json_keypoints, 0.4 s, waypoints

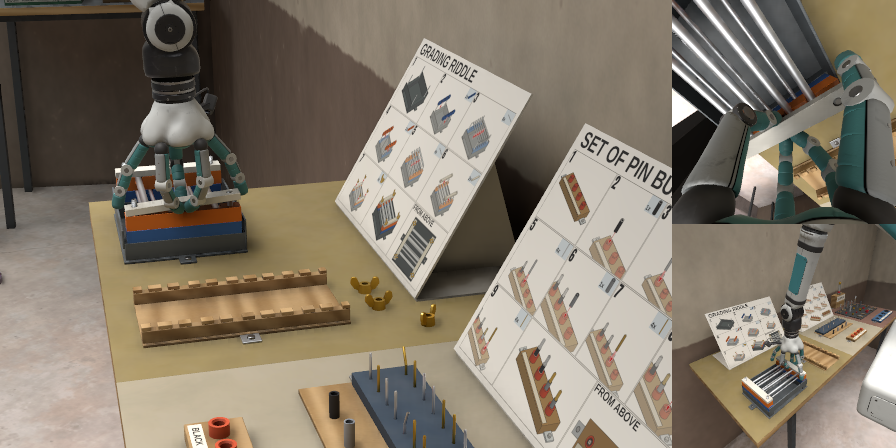R 497 -54 84, 3 1 -100, -13 -99 -1, 20, tips 0 -19 145, 88 -29 145, 8 16 145, -8 16 145, -89 -29 145. Base. Camera 145 -1547 578, 34 88 -33, 93 -37 -1
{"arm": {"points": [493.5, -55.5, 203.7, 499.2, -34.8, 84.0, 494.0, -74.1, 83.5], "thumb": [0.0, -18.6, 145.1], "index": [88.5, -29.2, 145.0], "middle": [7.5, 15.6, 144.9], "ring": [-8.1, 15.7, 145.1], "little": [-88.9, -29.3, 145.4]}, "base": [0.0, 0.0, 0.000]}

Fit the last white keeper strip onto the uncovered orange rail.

{"arm": {"points": [493.7, -54.9, 192.1, 497.3, -42.5, 72.2, 494.1, -66.4, 72.0], "thumb": [0.0, -4.2, 137.8], "index": [89.1, -29.4, 144.8], "middle": [2.8, 4.2, 139.3], "ring": [-3.1, 4.4, 139.4], "little": [-88.8, -29.4, 145.5]}, "base": [0.2, 0.5, 0.000]}
